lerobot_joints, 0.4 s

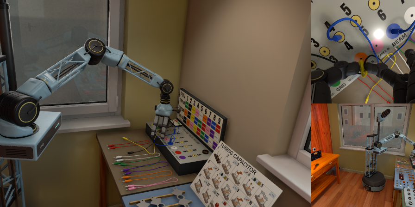R joints -61 63 -50 77 45 61 119, 742 418 878, 4 -9 -100, -40 -92 6, 6, tips 0 -18 158, 30 98 175, 0 11 162, -30 107 171. Torso joints 501. Base. Camera 608 -1118 1631, 4 93 -35, 100 -2 8
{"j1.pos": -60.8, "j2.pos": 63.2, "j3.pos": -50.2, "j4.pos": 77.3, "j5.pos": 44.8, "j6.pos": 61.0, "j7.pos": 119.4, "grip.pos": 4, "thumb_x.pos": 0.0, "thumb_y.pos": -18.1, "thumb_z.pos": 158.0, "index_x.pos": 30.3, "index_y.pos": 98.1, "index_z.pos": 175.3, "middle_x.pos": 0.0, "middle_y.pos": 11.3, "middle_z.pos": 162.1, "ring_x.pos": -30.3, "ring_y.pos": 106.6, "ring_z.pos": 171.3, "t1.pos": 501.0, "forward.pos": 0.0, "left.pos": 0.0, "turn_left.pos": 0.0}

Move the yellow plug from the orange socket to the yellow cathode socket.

{"j1.pos": -62.7, "j2.pos": 59.5, "j3.pos": -51.8, "j4.pos": 78.7, "j5.pos": 42.9, "j6.pos": 62.0, "j7.pos": 120.0, "grip.pos": 0, "thumb_x.pos": 0.0, "thumb_y.pos": -5.0, "thumb_z.pos": 150.7, "index_x.pos": 30.3, "index_y.pos": 95.5, "index_z.pos": 175.9, "middle_x.pos": 0.0, "middle_y.pos": -12.4, "middle_z.pos": 146.2, "ring_x.pos": -30.3, "ring_y.pos": 108.3, "ring_z.pos": 170.5, "t1.pos": 500.9, "forward.pos": 0.0, "left.pos": 0.0, "turn_left.pos": 0.0}
